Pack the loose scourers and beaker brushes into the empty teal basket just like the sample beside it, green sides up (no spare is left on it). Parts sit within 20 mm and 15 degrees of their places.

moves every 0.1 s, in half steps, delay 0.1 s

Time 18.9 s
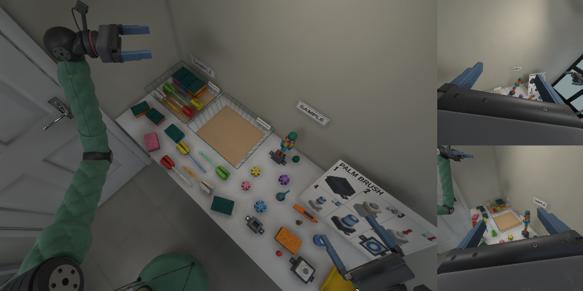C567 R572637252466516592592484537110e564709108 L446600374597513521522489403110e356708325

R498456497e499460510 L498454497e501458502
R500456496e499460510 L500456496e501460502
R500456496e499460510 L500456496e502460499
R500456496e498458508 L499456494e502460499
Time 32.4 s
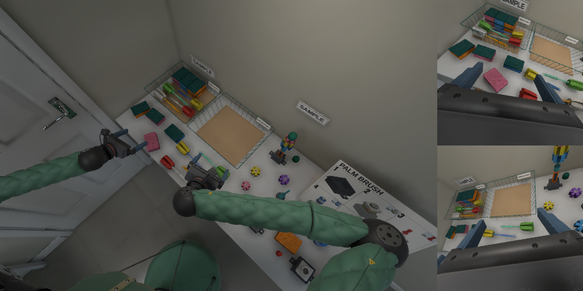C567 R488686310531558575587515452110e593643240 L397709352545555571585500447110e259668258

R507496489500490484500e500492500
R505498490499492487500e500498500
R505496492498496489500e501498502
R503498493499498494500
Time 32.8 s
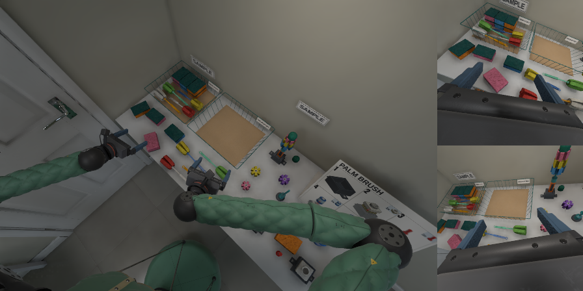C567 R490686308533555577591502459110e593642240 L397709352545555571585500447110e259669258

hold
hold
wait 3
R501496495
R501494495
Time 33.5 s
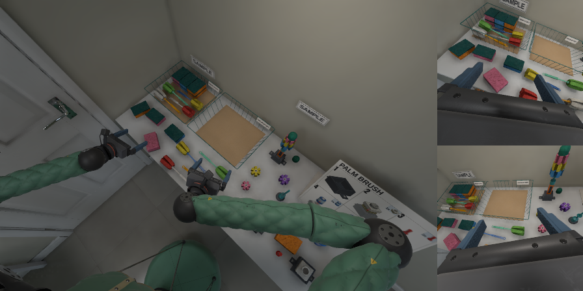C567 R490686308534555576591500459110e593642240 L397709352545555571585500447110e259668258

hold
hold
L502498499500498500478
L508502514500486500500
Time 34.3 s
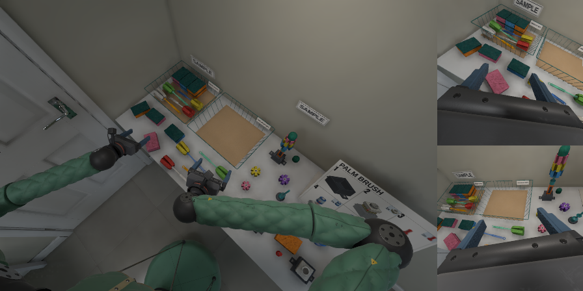C567 R490686308534555576591500459110e593641240 L399713357530555578593500464088e268686258

L500548507502464499500e583614471
L499546503502466499500e579598473
L498550504500464500500e580590474
L498548504500464500500e583580478
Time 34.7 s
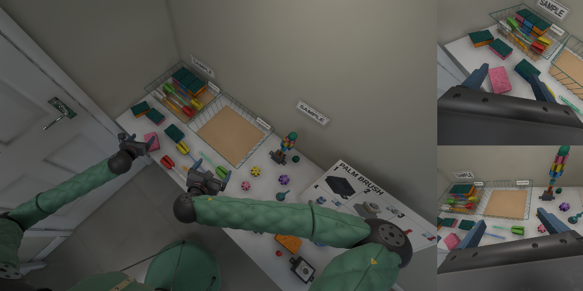C567 R490686308534555576591500459110e593642240 L400723359510554583599500489088e284709252

L497548502501464502500e581574479
L496546500501466502500e578566483
L497548499500466500500e578560483
L496548500500466500500e581556486
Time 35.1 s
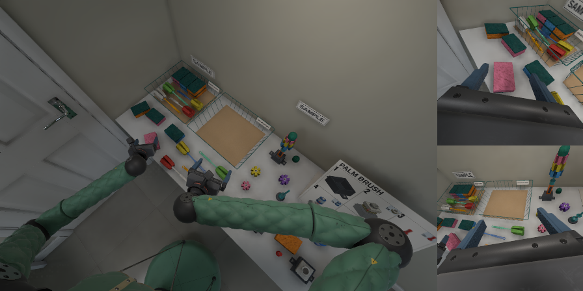C567 R490686308534555576591500459110e593642241 L399735360488555583599500515088e300724246

L497544499500468500500e575548489
L499526498501478502500
hold
hold
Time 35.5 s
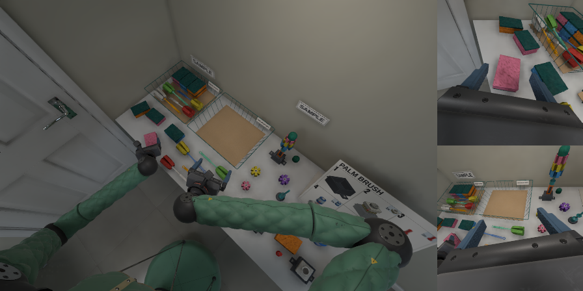C567 R490686308534555576591500459110e593642241 L398742361472554579594500533088e313733243

hold
L492514521
L483532545
L480540556
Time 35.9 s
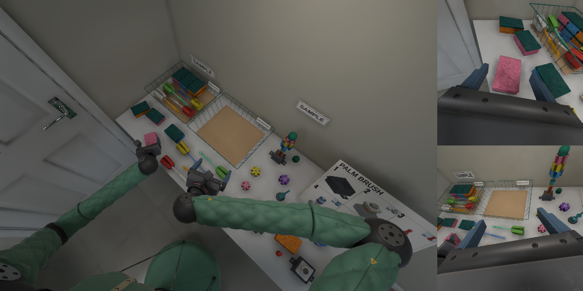C567 R490686307534555576591500459110e593642241 L397745364472554579594500533088e313733244

L482540551499502498500
L486532539
L490522525
L496510512
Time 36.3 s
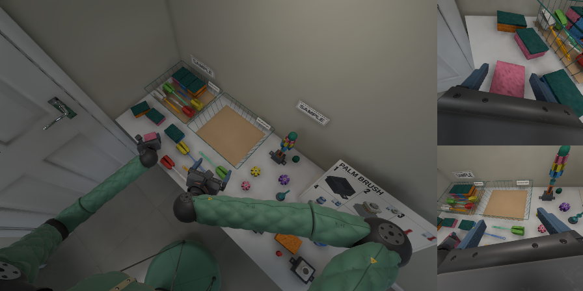C567 R490686308534555576591500459110e593642241 L394753374473555579595500533088e313732248

L498502504
hold
L501496497500500500460
L501496497500500500460
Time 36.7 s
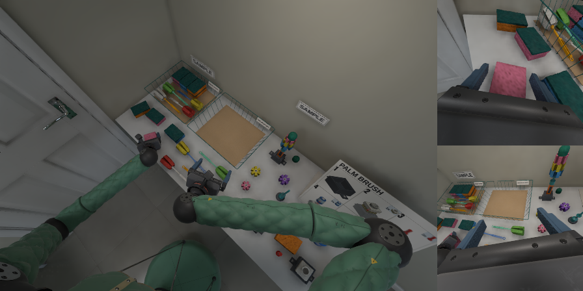C567 R490686308534555576591500459110e593642241 L393754375473555579595500533088e313732248

L501496497501500502460
L501496497501500502460
L501492497500500500490
L501474497500500500490
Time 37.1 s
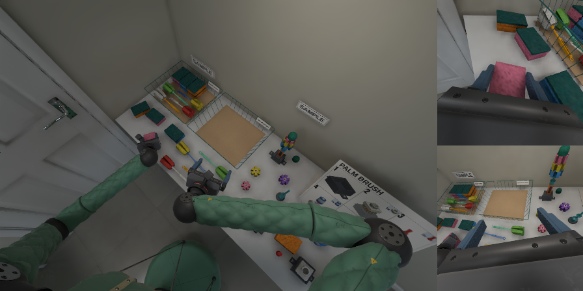C567 R490686308534555576591500459110e593642241 L393754375473555579595500533065e313732248

L502450499502500499490
L502434499e504496518
L501432497e505496520
L500456496e508498516
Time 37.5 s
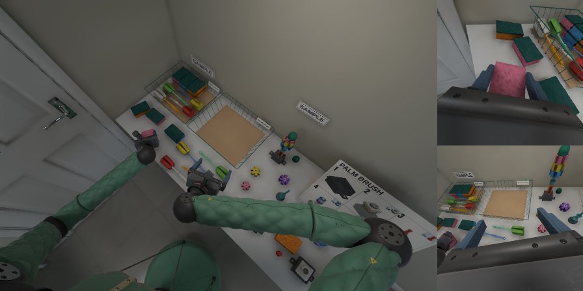C567 R490686308534555576591500459110e593642241 L393744375473554579595499532065e312731250

hold
hold
hold
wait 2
R499498510509504511478 L522470498507506489500
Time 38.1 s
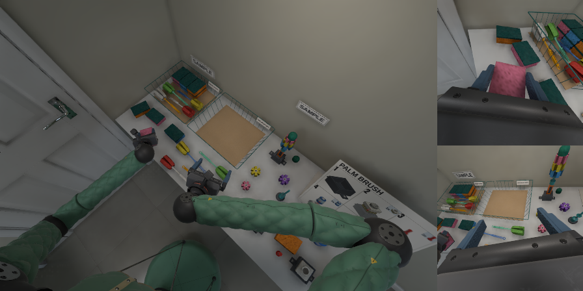C567 R490686308534555576591500459110e593642241 L393741375473554579595500533065e312730251

R495496522519508524500 L541446498513512476500
R493496527522510529500 L553434498515516467500
R495496526520510530500 L555436497515516467500
R494496529520508530500 L555436494512516467500e512508497
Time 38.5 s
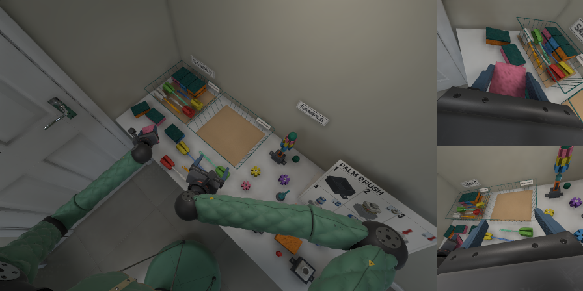C567 R489686312531551580588516456089e593647239 L400732375486552585595484525065e312730250

R494496529520508530500 L555436494509518464500e513508499
R494496529520508532500 L556440496506518464500e512504504
R493496527520508532500 L558442495506518464500e513504511
R492498526519506531500 L561448493504518465500e517506513
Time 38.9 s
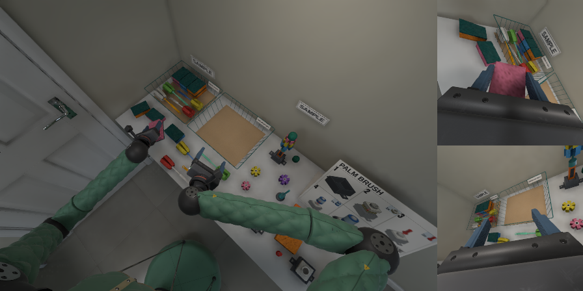C567 R488685319525546585579542454088e593655235 L412720375509546588590458512065e314731250

R494500525517506532500 L563452492500518465500e518506515
R495500526516506535500 L566456493497518464500
R495502526516504535500 L569460491494520464500
R494504525515504533500 L569466491494520466500
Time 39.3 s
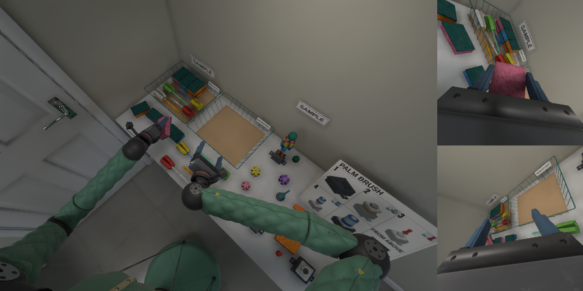C567 R486686325519540589563565457088e592663231 L425710374532541586577436502065e317732251

R494506525515504533500 L569470491491520466500e525504525
R493508523515504533500 L571476490489520467500
R495508522514504534500e495536480 L570480488487520468500
R494510520513502537500 L572484487486522469500
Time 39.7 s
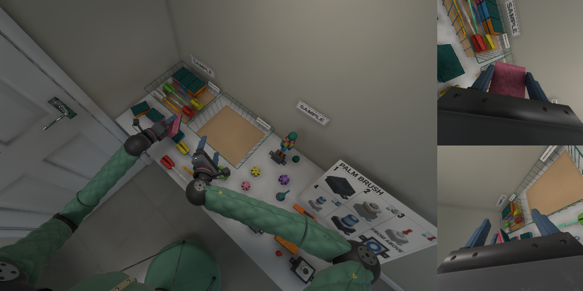C567 R485687331513534593544582463088e591672227 L440704372553535577559419497065e321733255

R495510519512500535500 L572486487484522470500
R494514518512500535500 L570492488481522472500e522494540
R493514516512500535500 L570492488479522473500e523492542
R495518515510500536500 L569496486478522476500
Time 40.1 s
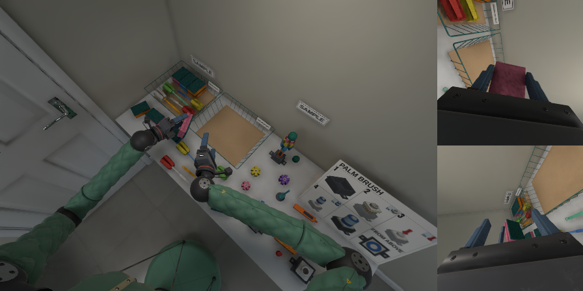C567 R483690336506529596520593470088e589680222 L455702370571530564539408500065e324732262

R497516514510500536500 L568494484478522476500
R494518513508500537500 L566496485477522477500
R494516513507498535500 L564496487475522478500e521482553
R497508507506498522500 L565496488478518483500
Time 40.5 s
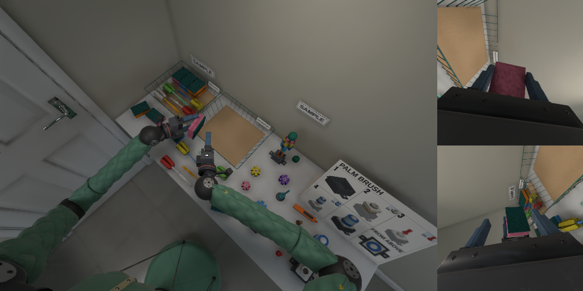C567 R482695340499523597495597477088e586690215 L469702368585525547523403511065e327729271

L559496490484514489500
L537496492
R501496497
L501498495500502500500
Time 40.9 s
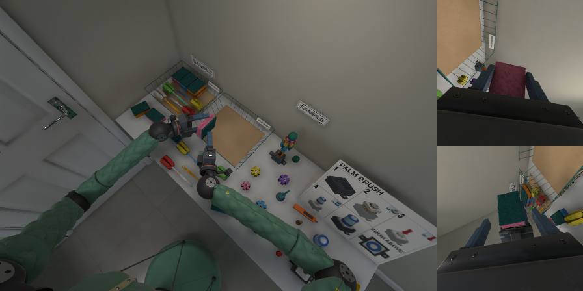C567 R482696341496521598485597479088e585694213 L480701367591522535515403521065e332728277

hold
L499496498500500500500
hold
hold
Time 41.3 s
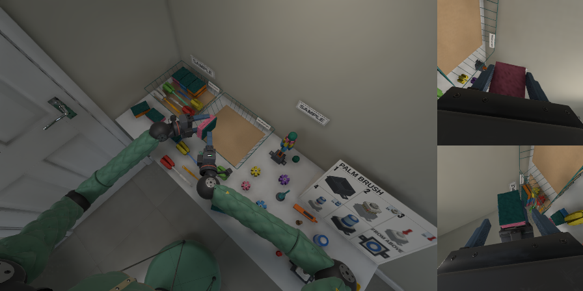C567 R482696341496520598486597479088e585694213 L480701366591522534515403521065e332727278

hold
hold
hold
R499496498
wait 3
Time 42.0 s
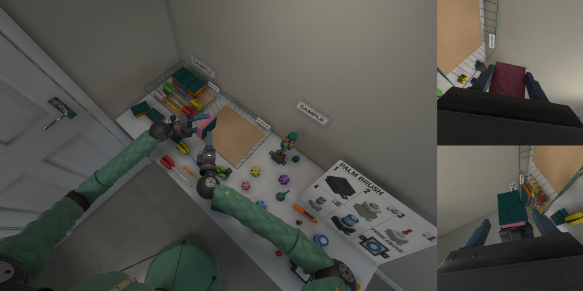C567 R481696341496521598486597479088e585694213 L480701366591522535515403521065e332728278

R499502522e494494520
R499506545e486494534
R498508555e481498538 L501498497
R498510550498502501500e479500534
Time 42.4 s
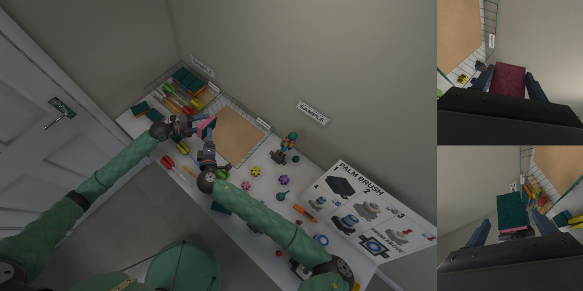C567 R481697347496520598486597479088e583693216 L480701366591522535515403521065e332728278

R499506540e483498529
R501502528500500500500
R499500514
hold
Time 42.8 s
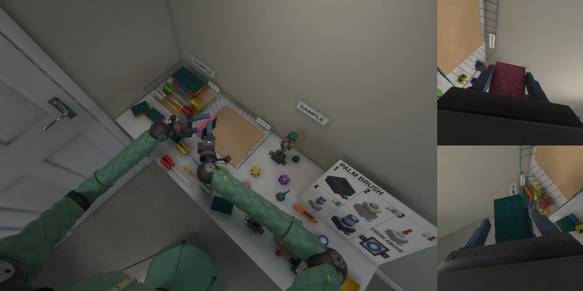C567 R481699356497521598485597479088e580693222 L480701366591522535515403521065e332727278

hold
R502498496500500500460
R501498497500500500460
R501498497500500500460
R501496497500500500460
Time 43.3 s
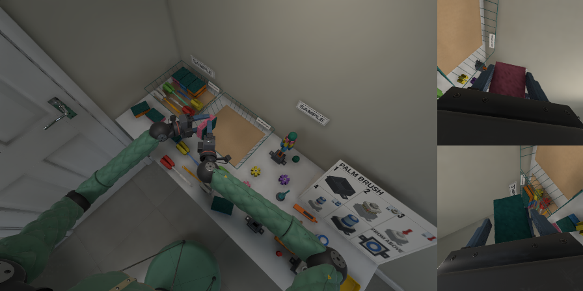C567 R481699356497521598485597479073e580693222 L480701366591522535515403521065e332727278

R501496497500500500490
R501496497501500502490
R501496497501500502490 L501498497500500500516
hold
hold
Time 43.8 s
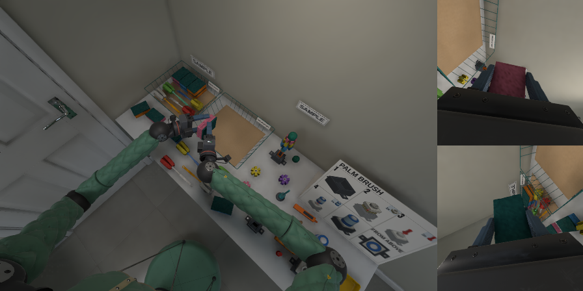C567 R481699356497521598485597479066e580693222 L480701366591522535515404521065e332727278

hold
R502498496 L496496498
L473492498
L445488498e455482499
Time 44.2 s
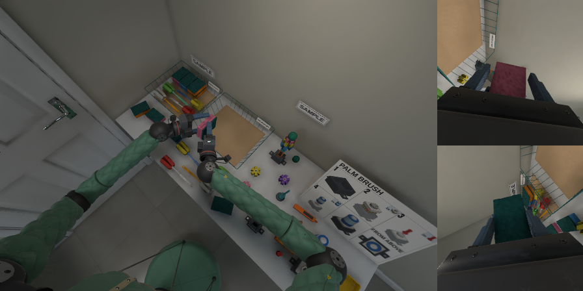C567 R481699356497521598485596479066e580693222 L480701366591522535515404522081e332727278

L425484499e436474495
L425484496e434470496
L450488498
hold
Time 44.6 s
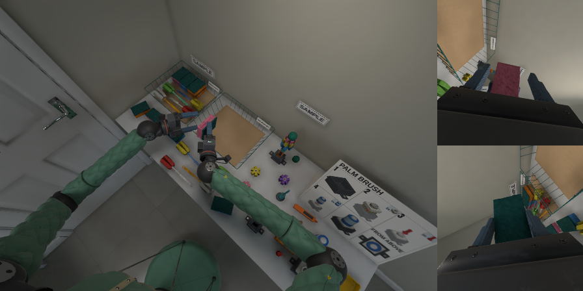C567 R481699356497521598485597479066e580693222 L466699367591522535515404522081e318722276

R503498498
hold
hold
hold
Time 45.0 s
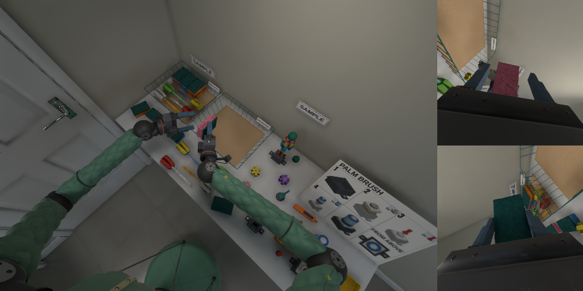C567 R481699356497521598484596479066e580693222 L464699367591522535515404522081e316721276

R506496522497504483500 L478498499514500508528
R515498547493508469500 L458498504527500517500
R519498561490508464500 L449500508530498522500
R517502558487508463500e484448570 L450502507530500522500e461470505
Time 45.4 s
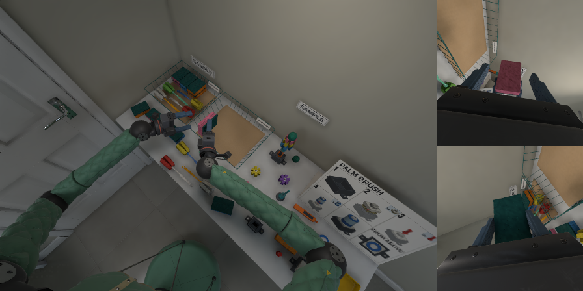C567 R483699361502523597495597477066e578690228 L459699367590524537521403512098e311718276

R522498559487508463500e484444573 L451502504531500523500e458468504
R519498559487506463500 L451504504531500523500e456462505
R521504557485506464500 L455510504528502523500e458464504
R519504559483506464500 L454514505528502523500
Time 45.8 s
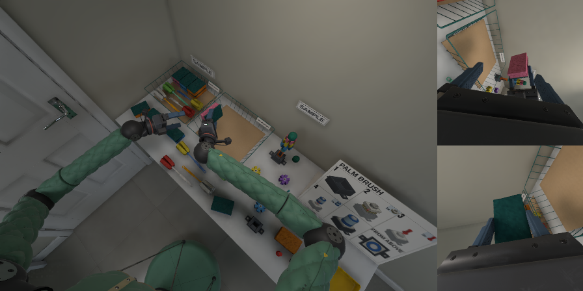C567 R487700375514530594519593468066e576679241 L449700369585530543536407492109e301711275

R518512557481504465500 L456522505526502524500
R519516559479504466500 L458528504527502526500
R520524556480504468500 L464534503527504526500
R518530552479504469500 L466536502527504526500
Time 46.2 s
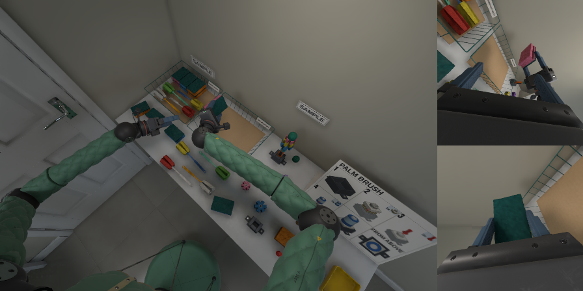C567 R491703388526537589541580455066e569669254 L439705371580535548552419473109e292703274

R517536548477502470500 L469538503526504527500e484484500
R516540546476502468500 L472542501524506528500e488488500
R516548542475500471500 L475544501524506528500e492490502
R514552538473500472500 L476546503524506528500
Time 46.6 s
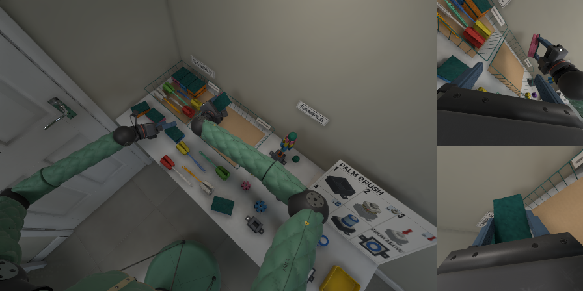C567 R494711399537544582556560443066e561664264 L433714372575541552564437457109e286699273

R513556532472500473500 L478546502524506528500
R510558529472498473500 L479546501522506529500
R511562526473498474500e426500540 L481546500522508529500
R510562524471496475500 L483548499520508530500
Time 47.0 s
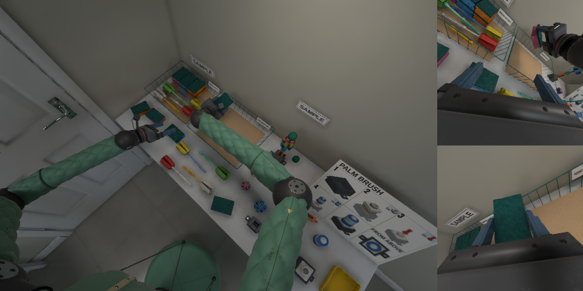C567 R497724407547551573567534434066e549661273 L428725373568546557573460445109e284697273

R509566523468496478500 L481548500520508530500
R510566520469496479500 L481548500519510528500e503498510
R507566515477496486500 L479548501518510529500e505498511
R503566510489498493500 L483544499517510527500e507498512
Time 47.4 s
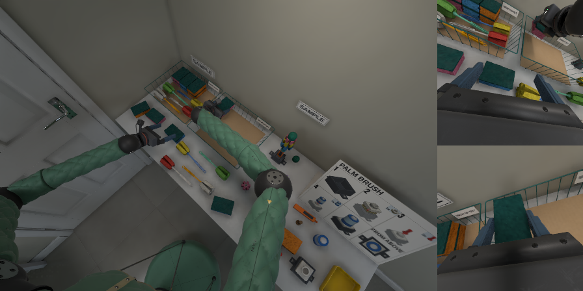C567 R499739413554557562572506431066e535662279 L423736374562551560575485435109e283696273

R504556502496500498500 L490524499511506519500e507498512
R501542497499500498514 L498508497
R500520496500500500505
hold
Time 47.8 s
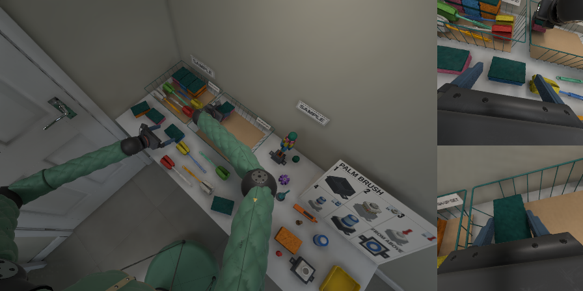C567 R500751415556558559573500431066e526668280 L421743374558554561573500431109e283695274

hold
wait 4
L501496497
R502496496
hold
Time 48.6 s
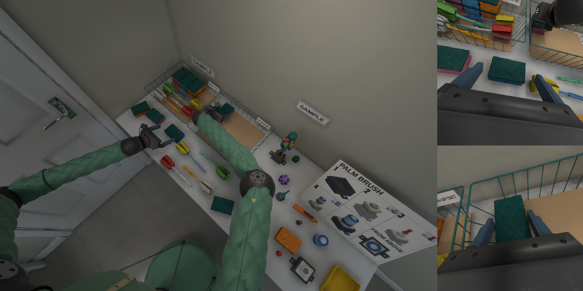C567 R499753415556559559573500431071e525669280 L421742374558554561573500431109e283695274

R502496496
hold
hold
hold
R500472496 L516514514
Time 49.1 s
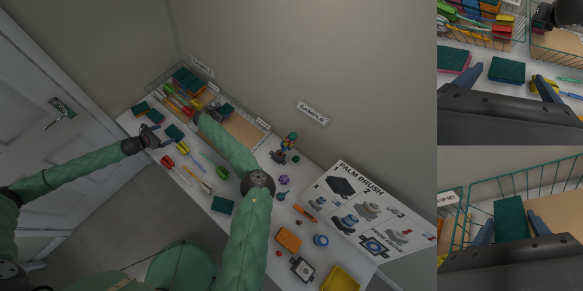C567 R500753415556559559573500431071e526669280 L421742374558554561573500431109e283695274

R498446492 L531532532
R494430490 L539540537
R488424484 L535538535
R487422482e514464508 L527532526e548532518
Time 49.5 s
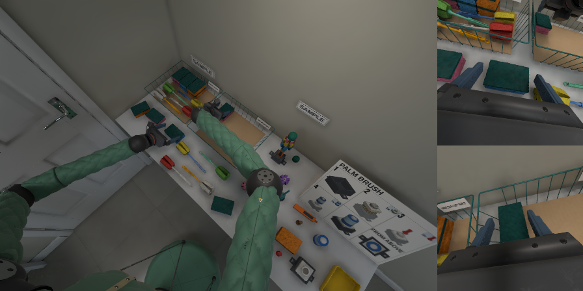C567 R498742414556559559573500431071e530665280 L427750381558554561573500431109e290700277

R487434482 L520524518e539526514
R493456488 L510512508500498500500e526516512
hold
hold
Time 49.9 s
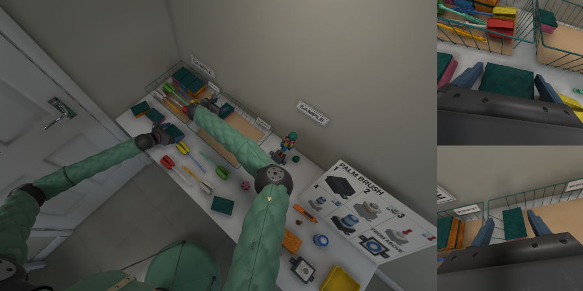C567 R496731411556559559573500432071e536657281 L430754385557554561573500432109e297705279

L501496497500500500460
L502496496500500500460
L501496497500500500460
L501496497500500500460
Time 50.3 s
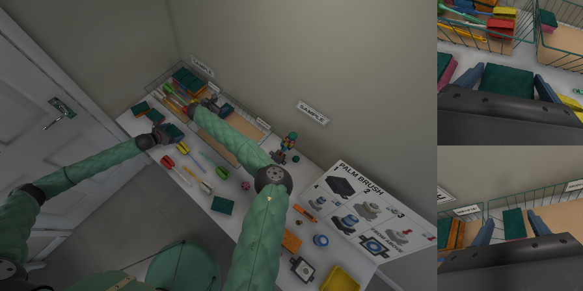C567 R496731411556559559573500431071e536657281 L431754385557554561573500432101e297705279

L501492497500500500490
L501474497501500502490
L501452497501500502490
L501434497e492476521
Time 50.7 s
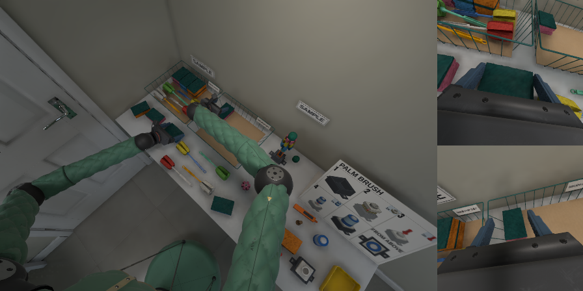C567 R496731411556559559573500431071e536657281 L430751385557555561573500432100e296704279

L502432496e494476520
L501454497e499484517
hold
L501496497
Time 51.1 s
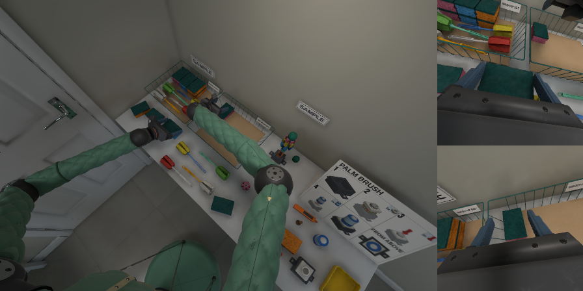C567 R496731411556559559573500431071e536657281 L430741385557555561573500432100e293699282

hold
R500494493500498500517 L503492498500498500500
R505480469500492500500 L518474503493488504500
R511468442500484500500 L533452508487478510500
R519472416501478502500 L546434510485472514500
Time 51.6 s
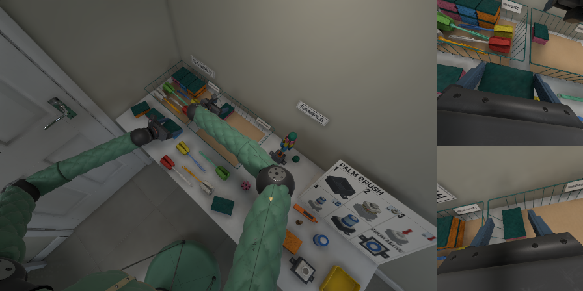C567 R496730409554559560574500433083e540656279 L432739385555556562575499434100e295700283

R519484400501476502500 L549430508484468512500e595536548
R518490391500476500500 L548428510483466510500e606536550
R517494389499474498500 L548428510483466510500e614528557
R516498387500474500500 L552428513482464509500
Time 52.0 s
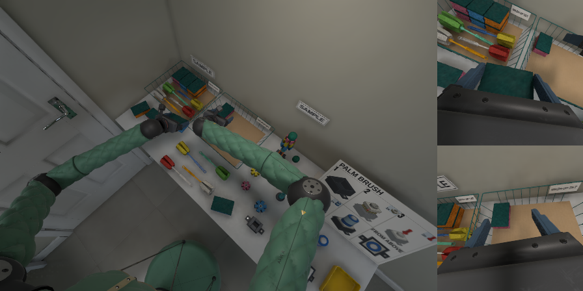C567 R499726390543558569584500446088e562652268 L441726388535568565588500452100e312707292

R515500390500474500500e580486435 L557430512484464508500
R517500389500474500500 L564430513486464504500
R517498389500474500500 L569436514488462503500
R517498386500474500500 L579446515490462503500
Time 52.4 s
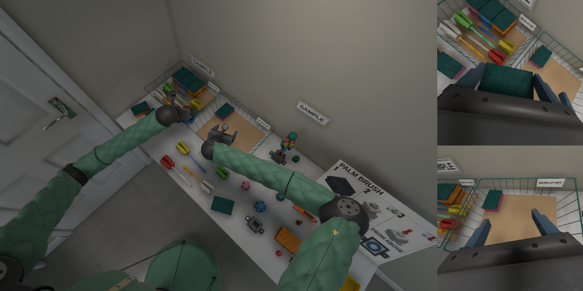C567 R503726367530558576593500464088e580649253 L453711391516577562597499477100e337710304

R517498386500474500500 L588458517494462501500
R517498389500474500500 L591482519498462501500e652496527
R514500388500474500500 L591506519503462501500
R515500386500474500500e558482411 L589530519507460500500
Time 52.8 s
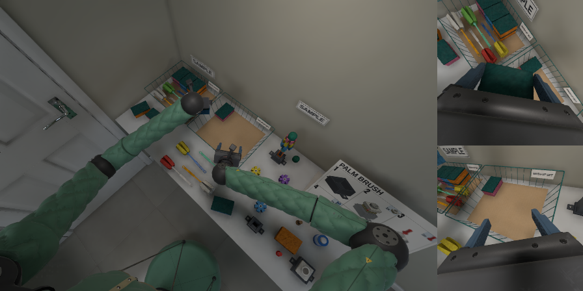C567 R506726343515558580598500482088e596646235 L471704395497580560600500505100e367709313

R514500388500474500500e554478411 L579546518510462501500
R513498394500474500500 L568558515512464504500
R512500397500476500500 L559564516515466505500
R509500408500478500500 L553566514518466506500
